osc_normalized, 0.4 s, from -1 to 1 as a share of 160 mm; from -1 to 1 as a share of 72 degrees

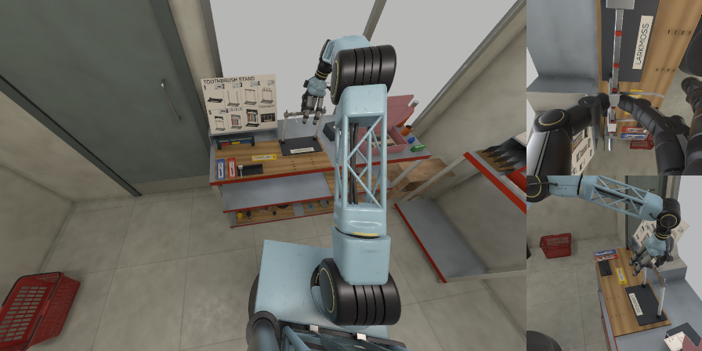R 885 103 256, -9 22 -97, -96 -29 2, 7, tips 0 -17 175, 30 95 176, 0 13 177, -30 94 177. Base. Camera 12 214 843, 57 8 -82, 14 -99 0

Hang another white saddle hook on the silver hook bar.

[0.002, -0.016, -0.011, 0.096, 0.028, 0.000, 1.00, 0.000, 0.000, 0.000, 0.000, 0.000, 0.000, 0.000, 0.000, 0.000, 0.000, 0.000, 0.000, 0.000, 0.000, 0.000]
